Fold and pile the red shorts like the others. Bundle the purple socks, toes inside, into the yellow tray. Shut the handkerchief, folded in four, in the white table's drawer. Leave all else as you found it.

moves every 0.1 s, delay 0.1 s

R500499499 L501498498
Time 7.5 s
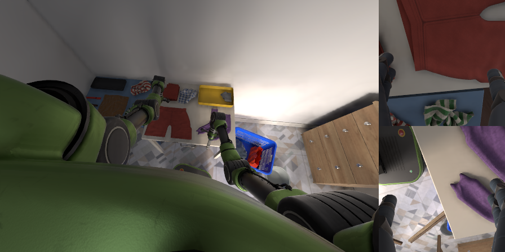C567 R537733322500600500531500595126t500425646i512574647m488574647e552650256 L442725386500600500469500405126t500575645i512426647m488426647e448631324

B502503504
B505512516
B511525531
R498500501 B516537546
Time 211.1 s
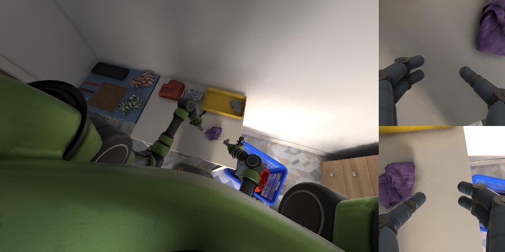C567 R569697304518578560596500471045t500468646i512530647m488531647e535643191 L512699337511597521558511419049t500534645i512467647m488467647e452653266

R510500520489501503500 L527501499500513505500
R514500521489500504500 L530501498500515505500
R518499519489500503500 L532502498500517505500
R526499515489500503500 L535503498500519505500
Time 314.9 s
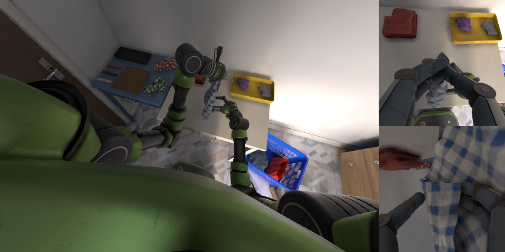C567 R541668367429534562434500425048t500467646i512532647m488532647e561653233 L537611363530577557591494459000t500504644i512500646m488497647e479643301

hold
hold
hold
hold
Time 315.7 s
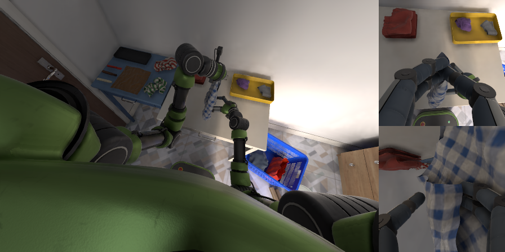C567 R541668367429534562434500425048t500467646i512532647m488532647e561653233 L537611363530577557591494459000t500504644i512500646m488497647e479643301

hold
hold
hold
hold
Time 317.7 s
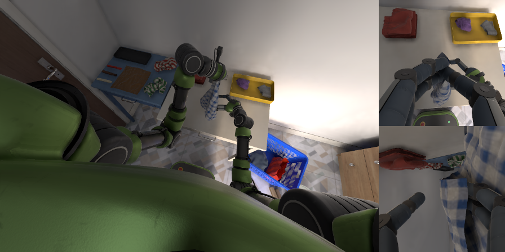C567 R548668369429534562434500425048t500467646i512532647m488532647e562653236 L537611363530577557591494459000t500504644i512500646m488497647e479643301

hold
hold
hold
hold
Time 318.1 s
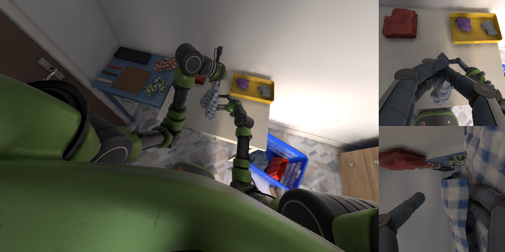C567 R548668370429534562434500425048t500467646i512532647m488532647e562653236 L537611363530577557591494459000t500504644i512500646m488497647e479643301

hold
hold
hold
hold
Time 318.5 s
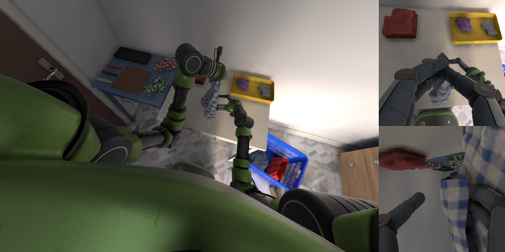C567 R548668370429534562434500425048t500467646i512532647m488532647e562653236 L537611363530577557591494459000t500504644i512500646m488497647e479643301

hold
Rt500508500i500492500m500492500
R500499498t500512500i500488500m500488500
Rt500511500i500488500m500488500
Rt500508498i500494499m500494499
Rt500503500i500498500m500498500
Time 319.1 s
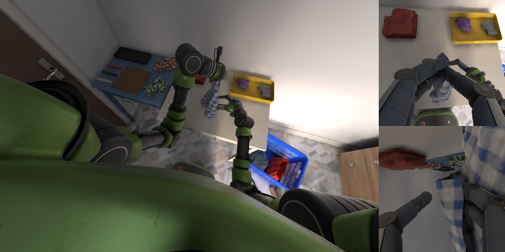C567 R548668369429534562434500425026t500478646i512521647m488521647e562653236 L537611363530577557591494459000t500504644i512500646m488497647e479643301

Rt500507498i500495499m500495499
R500500499t500514495i500489497m500489497
Rt500499500i500500501m500499500
R501500498t500494502i500503501m500503501
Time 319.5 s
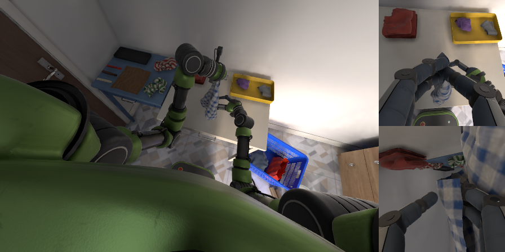C567 R548668369429534562434500425009t500488642i512514645m488514645e562653236 L537611363530577557591494459000t500504644i512500646m488497647e479643301

R501499497
R502499497
R501499497
R501499497
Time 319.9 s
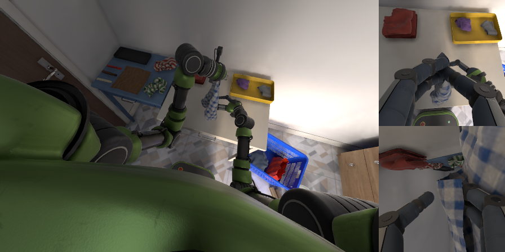C567 R549668369429534562434500425021t500480645i512519647m488519646e562653236 L537611363530577557591494459000t500504644i512500646m488497647e479643301

R501499497
hold
hold
hold
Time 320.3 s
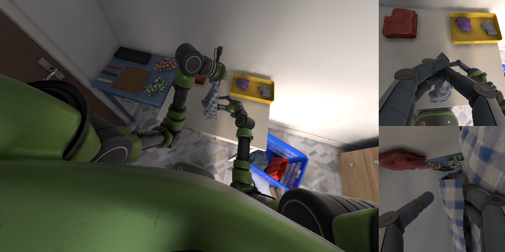C567 R549668368429534562434500425022t500480645i512519647m488519646e562653235 L537611363530577557591494459000t500504644i512500646m488497647e479643301

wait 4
R500500498t500505500i500495500m500495500
hold
R501499497t500505500i500495500m500495500
R501499496t500505500i500495500m500495500
R501499496t500505500i500495500m500495500
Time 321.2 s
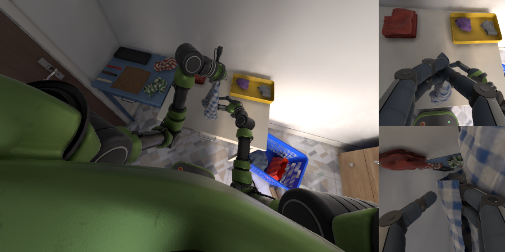C567 R549668368429534562434500425013t500485645i512515647m488515647e562653235 L537611363530577557591494459000t500504644i512500646m488497647e479643301

R501500496t500505500i500495500m500495500
Rt500505500i500495500m500495500
Rt500505500i500495500m500495500
Rt500505500i500495500m500495500
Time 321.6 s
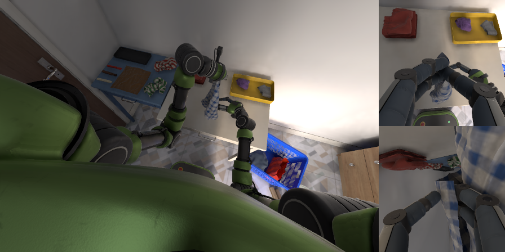C567 R550668367429534562434500425002t500490646i512509647m488509647e561653234 L537611363530577557591494459000t500504644i512500646m488497647e479643301

Rt500505500i500494500m500495500
Rt500506500i500494500m500494500
Rt500503499i500497499m500498499
Rt500515492i500488494m500488494
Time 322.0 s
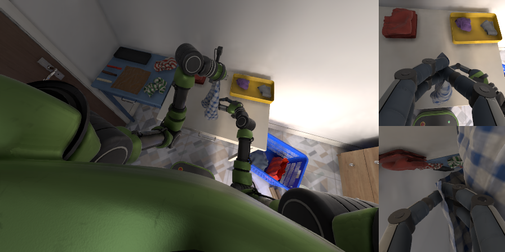C567 R550668367429534562434500425000t500493647i512506648m488506648e561653234 L537611363530577557591494459000t500504644i512500646m488497647e479643301

Rt500526484i500478488m500479489
Rt500533478i500473484m500473485
Rt500531479
hold
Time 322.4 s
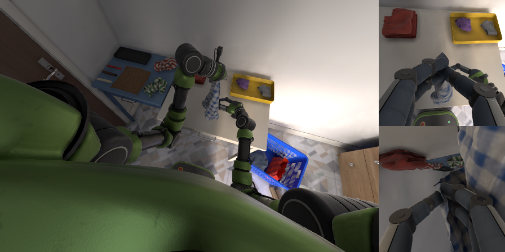C567 R550668367429534562434500425000t500496645i512504647m488503647e561653234 L537611363530577557591494459000t500504644i512500646m488497647e479643301

hold
hold
hold
hold
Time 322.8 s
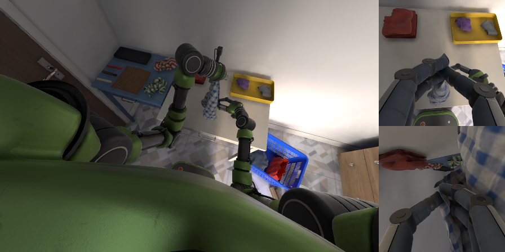C567 R550668367429534562434500425000t500497645i512504647m488503647e561653234 L537611363530577557591494459000t500504644i512500646m488497647e479643301

hold
hold
hold
hold
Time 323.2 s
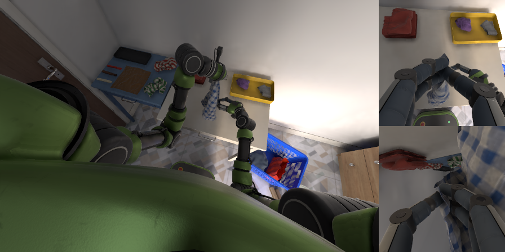C567 R550668367429534562434500425000t500497645i512504647m488503647e561653234 L537611363530577557591494459000t500504644i512500646m488497647e479643301

hold
hold
hold
hold
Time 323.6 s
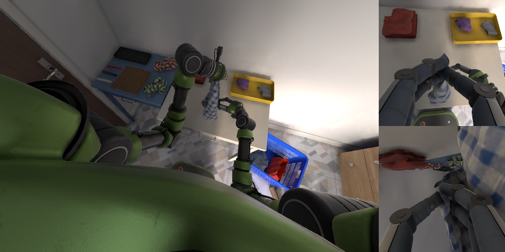C567 R550668367429534562434500425000t500497645i512504647m488503647e561653234 L537611363530577557591494459000t500504644i512500646m488497647e479643301

hold
hold
hold
hold
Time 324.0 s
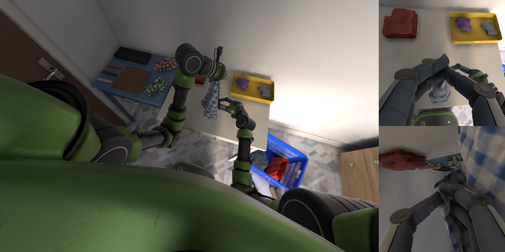C567 R550668367429534562434500425000t500497645i512504647m488503647e561653234 L537611363530577557591494459000t500504644i512500646m488497647e479643301

hold
R501497500500500499500 L499498501
R503496501499500498500 L498498502
R505493502498500496500 L496496505499499500500
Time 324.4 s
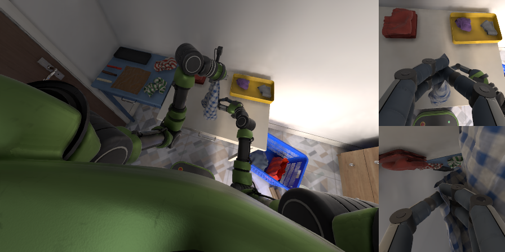C567 R550668367430534562434500425000t500497645i512504647m488503647e561653234 L537611363530577557591494459000t500504644i512500646m488497647e479643301

R507492502498500495500 L495496506
R509489503497500494500 L493495508498499501500
R512487503496499493500 L492495510498499501500
R514483505496499492500 L492494512498499501500
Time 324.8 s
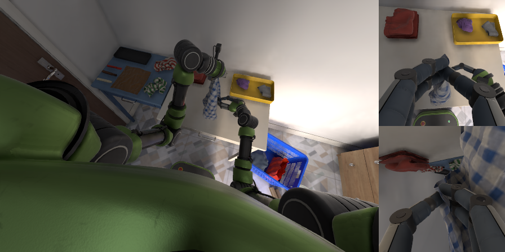C567 R552665368431540561434502425000t500497645i512504647m488503647e562653236 L536610366530577556591494460000t500504644i512500646m488497647e479642303

R516481505495499491500 L491494515497498501500
R517480506495500490500 L491494516497498501500
R517479506494500489500 L490494517497498501500
R517478507494499488500 L491496517497498501500
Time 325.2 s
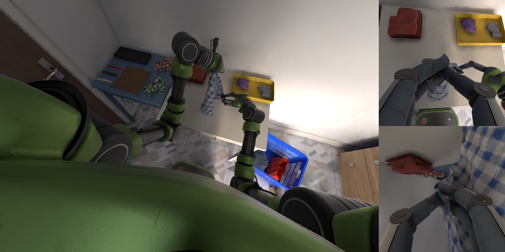C567 R558660370435549558435504424000t500497645i512503647m488503647e563652241 L533608370528579554592494462000t500504644i512500646m488497647e480639307

R516478507494499488500 L491497517497498501500
R516478507494499488500 L492498517497498501500
R516479507494499489500 L492499517497498501500
R515479507494499489500 L492501517497498501500
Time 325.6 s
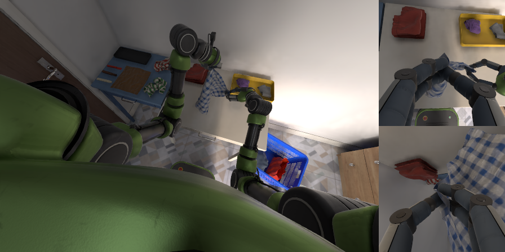C567 R563654372442561554436507423000t500497645i512503647m488503647e565651248 L530608376526582552593493464000t500504644i512500646m488497647e479637312

R515480507494499489500 L492502517497498501500
R514480507494499489500 L493504517497498501500
R514481507494499488500 L493505517497498500500
R513481507494499488500 L494507516497498500500
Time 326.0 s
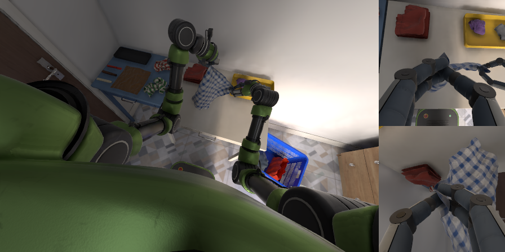C567 R565650372449571549438510422000t500497645i512503646m488503647e563652255 L525611380524584549594493466000t500504644i512500646m488497647e475638314

R512482507494499488500i500475486 L495509516497497501500
R512483507494499489500 L495510516
R511484508494500489500 L496511516497498501500
R511484508494500489500 L497513516497498501500
